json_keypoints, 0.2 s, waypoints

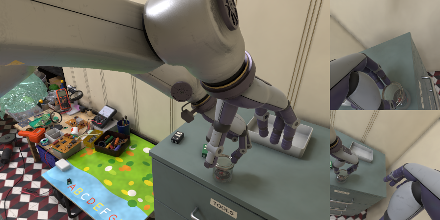R 559 -160 271, 0 0 -100, 100 8 0, 106, tips 16 -12 136, 28 115 137, 6 116 138, -18 116 134. L 677 11 72, 0 0 -100, -82 57 0, 33, tips 16 -24 137, 24 -74 139, 6 -74 138, -11 -28 71. Camera 295 -425 559, 37 77 -52, 90 -44 -2
{"right": {"points": [558.6, -160.4, 391.4, 496.0, -165.1, 271.4, 621.3, -155.6, 271.4], "thumb": [16.4, -12.1, 135.7], "index": [28.4, 114.7, 137.3], "middle": [5.5, 115.8, 137.9], "ring": [-17.6, 115.8, 133.9]}, "left": {"points": [676.8, 10.5, 192.1, 654.8, 25.7, 72.2, 698.3, -4.5, 72.1], "thumb": [15.8, -24.3, 137.2], "index": [24.5, -73.7, 138.5], "middle": [5.5, -73.8, 138.0], "ring": [-11.0, -27.8, 71.5]}}

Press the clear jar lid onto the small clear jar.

{"right": {"points": [558.6, -160.4, 391.4, 496.0, -165.2, 271.4, 621.2, -155.7, 271.4]}, "left": {"points": [677.6, 10.1, 188.1, 661.8, 21.1, 68.1, 693.2, -0.7, 68.1], "thumb": [17.1, -37.1, 134.6], "index": [23.6, -65.7, 136.5], "middle": [5.5, -68.6, 136.4], "ring": [-10.9, -27.8, 71.3]}}
